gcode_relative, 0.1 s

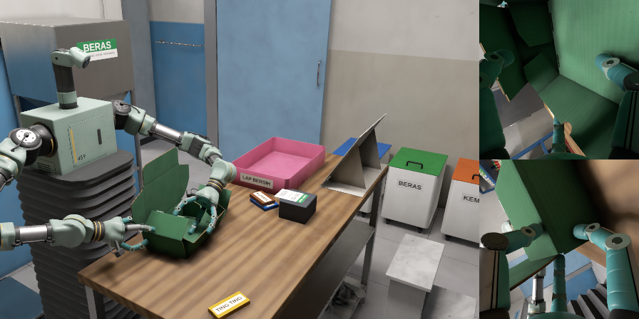R 446 -116 926, 42 83 -36, -77 12 -63, 48, tips 0 -33 147, 26 15 147, -29 17 147. L 537 14 912, -5 -85 -53, -40 50 -77, 121, tips 0 59 148, 61 -35 147, -66 -38 146. Base. Camera 1270 -998 1664, -44 81 -38, 88 48 1

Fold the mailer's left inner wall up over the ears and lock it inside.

T1 G91 G1 X0.0 Y0.0 Z0.0 A0.0 B0.0 C0.0 S44.4
T2 G91 G1 X0.6 Y-0.1 Z0.2 A0.0 B0.0 C0.0 S133.8
T2 M100 (thumb) 0.0 2.4 -0.4
T2 M100 (middle) 1.2 1.2 0.4
